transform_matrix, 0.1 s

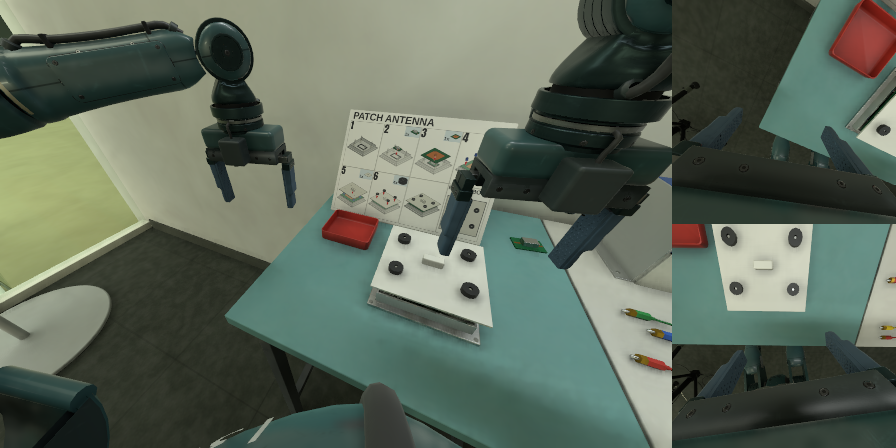R 325 -139 1025, 0 0 -100, 0 -100 0, 110. L 441 211 990, 0 0 -100, 0 -100 0, 110. Base. Head 10 37. Camera 116 14 1199, 78 13 -61, 17 -99 0
right matrix: 1.000 0.000 -0.003 0.325 0.000 -1.000 0.001 -0.139 -0.003 -0.001 -1.000 1.025; gripper: 0.110
left matrix: 1.000 0.000 -0.001 0.441 0.000 -1.000 0.000 0.211 -0.001 0.000 -1.000 0.990; gripper: 0.110
base: 0.000 0.000 0.000
head: 0.168 0.654

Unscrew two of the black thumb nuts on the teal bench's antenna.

right matrix: 1.000 0.000 0.000 0.324 0.000 -1.000 0.000 -0.138 0.000 0.000 -1.000 1.026
left matrix: 1.000 0.000 0.000 0.439 0.000 -1.000 0.000 0.211 0.000 0.000 -1.000 0.991
base: 0.018 -0.005 0.032
